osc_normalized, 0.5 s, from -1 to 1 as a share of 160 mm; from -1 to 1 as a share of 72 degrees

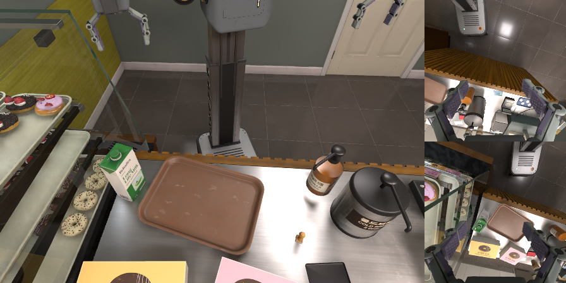R 412 -424 1343, 1 0 -100, 1 100 0, 106. L 403 338 1299, 1 -2 -100, 1 100 -2, 103. Camera 1078 -330 1687, -63 13 -76, 22 97 -2

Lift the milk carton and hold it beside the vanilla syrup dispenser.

[0.267, 0.025, -0.561, -0.083, -0.187, -0.123, -1.00, 0.136, 0.109, -0.161, -0.165, -0.127, -0.112, -0.83]
